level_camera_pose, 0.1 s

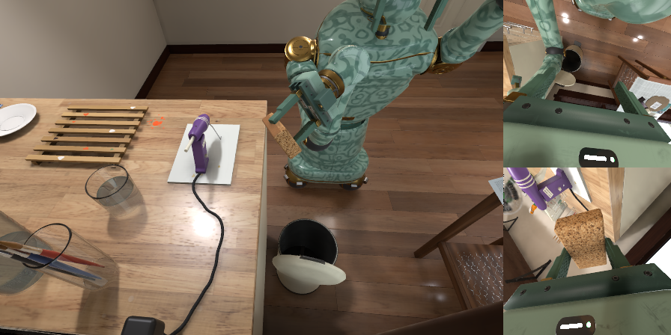R 52 365 383, -70 31 -64, 56 80 -22, 61. L 336 264 617, 0 100 0, 100 0 -8, 110. Camera 1381, -4 78 62, 100 5 0
R513591346430531436556580478061 L584566404500600500600500492110

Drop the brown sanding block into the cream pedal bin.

R521602343432533435553584487051
